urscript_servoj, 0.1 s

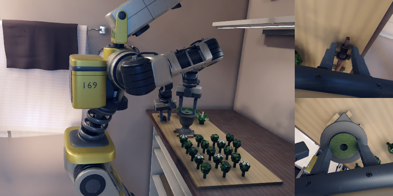R joints 105 -15 -114 68 -65 71 24, 414 130 911, 0 -1 -100, 78 -63 1, 54. L joints 94 61 -123 121 -121 73 -29, 381 308 813, 18 25 -95, -98 16 -14, 32. Torso joints 387. Base. Camera -163 -886 1255, 33 91 -25, 94 -33 6
servoj([1.8348, -0.2598, -1.9970, 1.1822, -1.1267, 1.2433, 0.4218]) # right
rq_move(130) # right
servoj([1.6490, 1.0643, -2.1492, 2.1107, -2.1038, 1.2783, -0.5118]) # left
rq_move(181) # left
set_torso([0.387])
set_base([0.000, 0.000, 0.0000])

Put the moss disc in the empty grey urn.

servoj([1.8332, -0.2597, -1.9976, 1.1813, -1.1271, 1.2424, 0.4210]) # right
rq_move(136) # right
set_base([0.000, 0.000, -0.0005])
